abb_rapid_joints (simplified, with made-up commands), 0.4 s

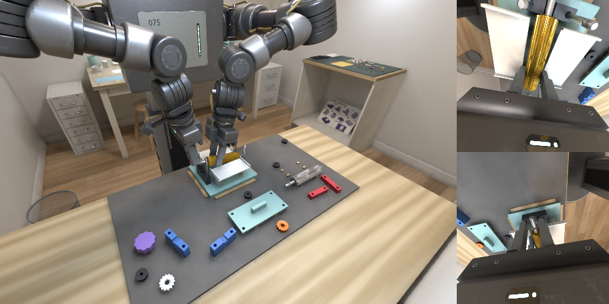R joints 101 18 -109 123 -62 -1 101, 415 -82 120, 0 15 -99, -100 -4 0, 23. L joints 99 5 -113 113 -54 -5 108, 411 -7 85, 0 -22 -98, 100 4 0, 30. Torso joints 770. Base. Camera 880 -238 497, -69 41 -59, 50 87 1
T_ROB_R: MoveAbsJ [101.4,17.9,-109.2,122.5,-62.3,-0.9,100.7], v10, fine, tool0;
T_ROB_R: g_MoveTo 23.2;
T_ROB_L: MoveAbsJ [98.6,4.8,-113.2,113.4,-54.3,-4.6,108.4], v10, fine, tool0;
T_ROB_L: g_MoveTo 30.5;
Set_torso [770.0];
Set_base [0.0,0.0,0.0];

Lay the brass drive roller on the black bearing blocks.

T_ROB_R: MoveAbsJ [99.0,17.0,-110.3,121.1,-61.8,-3.2,99.7], v60, fine, tool0;
T_ROB_L: MoveAbsJ [99.2,4.6,-113.7,113.6,-53.7,-4.4,108.8], v10, fine, tool0;
T_ROB_L: g_MoveTo 0.2;
Set_torso [768.7];
